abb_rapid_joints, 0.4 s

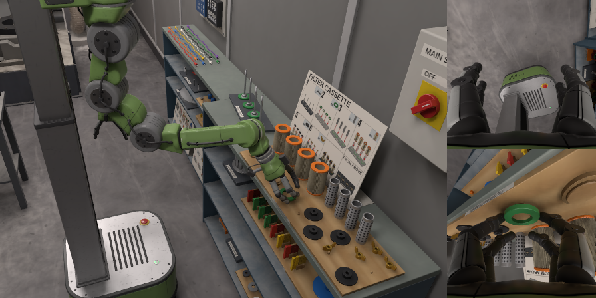R joints 27 -14 43 73 155 76 74, 547 -445 797, 52 -32 -80, 52 85 0, 53, tips 18 -33 146, 18 35 147, -18 20 144, -18 -19 144. L joints 92 -26 23 77 26 -88 92, 73 433 575, 0 0 -100, 93 -36 0, 126, tips 18 74 147, 18 -74 147, -18 -74 147, -18 74 147. Torso joints 681. Base. Camera -29 -1259 1622, 31 76 -57, 93 -36 3
T_ROB_R: MoveAbsJ [26.6,-14.3,42.7,73.0,155.4,75.9,74.0], vmax, fine, tool0;
T_ROB_R: g_MoveTo 52.9;
T_ROB_R: Set_thumb [18.3,-33.4,146.4];
T_ROB_R: Set_index [18.4,35.5,146.6];
T_ROB_R: Set_middle [-18.4,20.0,143.6];
T_ROB_R: Set_ring [-18.4,-19.5,143.8];
T_ROB_L: MoveAbsJ [92.0,-26.3,23.4,76.7,26.0,-88.0,92.5], vmax, fine, tool0;
T_ROB_L: g_MoveTo 126.1;
T_ROB_L: Set_thumb [18.4,74.0,146.6];
T_ROB_L: Set_index [18.4,-74.1,146.5];
T_ROB_L: Set_middle [-18.4,-74.1,146.5];
T_ROB_L: Set_ring [-18.4,74.0,146.6];
Set_torso [680.5];
Set_base [0.0,0.0,0.0];

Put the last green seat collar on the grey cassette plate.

T_ROB_R: MoveAbsJ [23.2,-15.6,50.4,76.3,148.3,90.5,71.1], vmax, fine, tool0;
T_ROB_R: g_MoveTo 37.9;
T_ROB_R: Set_thumb [18.3,-21.8,144.7];
T_ROB_R: Set_index [18.4,17.9,143.6];
T_ROB_R: Set_middle [-18.4,17.1,143.6];
T_ROB_R: Set_ring [-18.4,-17.0,143.7];
Set_base [-0.1,-0.2,0.0];
